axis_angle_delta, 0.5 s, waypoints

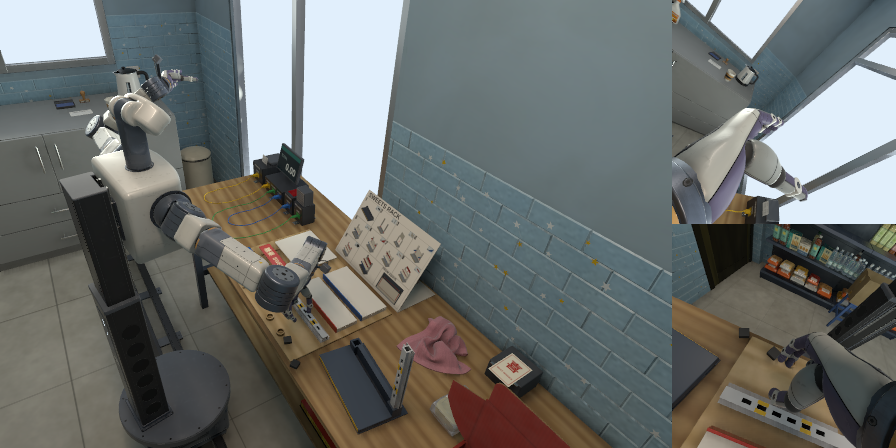R 327 -439 92, 5 -30 -95, -98 15 -10, 43, tips 15 18 124, 24 76 125, 6 76 125, -10 40 66, -21 39 59. L 449 491 613, 99 10 -12, 11 -99 2, 96, tips 15 12 123, 21 -106 124, 4 -106 125, -13 -107 122, -28 -104 102. Base. Camera -315 -1251 1176, 57 60 -57, 75 -66 6

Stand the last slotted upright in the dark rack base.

right position: 5.6 6.3 -1.4; rotation: 0.98 0.21 0.08 17.5; gripper: 4.2; thumb: 0.0 0.0 0.0; index: 0.0 0.0 0.0; middle: -0.1 0.0 0.0; ring: 0.0 0.0 -0.1; little: 0.0 0.0 0.0
left position: 0.0 0.0 0.0
base: 0.0 0.0 0.0
